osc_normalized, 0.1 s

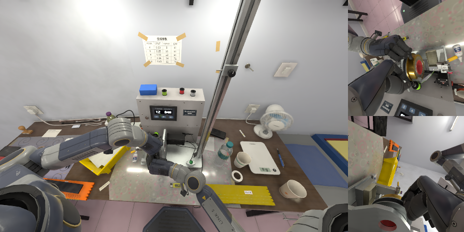R 360 120 951, 83 42 -37, -39 91 14, 0, tips 21 44 80, 18 42 122, 6 43 75, -10 40 66, -22 39 59. L 412 121 1020, 81 0 -58, 48 57 67, 0, tips 15 -41 125, 17 -53 126, 7 -43 74, -10 -40 66, -21 -39 59. Base. Head 3 46. Camera 106 6 1504, 70 3 -71, 5 -100 0

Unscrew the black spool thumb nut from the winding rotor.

[0.000, 0.000, 0.000, 0.000, 0.000, 0.000, 1.00, 0.000, 0.000, 0.000, 0.000, 0.000, 0.000, 0.000, 0.000, 0.000, 0.000, 0.000, 0.000, 0.000, 0.000, 0.000, 0.000, 0.000, 0.000, 0.000, 0.000, 0.000, 0.78, 0.000, 0.034, -0.002, -0.006, -0.037, -0.002, 0.000, 0.000, 0.000, 0.000, 0.000, 0.000, 0.000, 0.000, 0.000, 0.000, 0.000, 0.000, 0.000, 0.000]
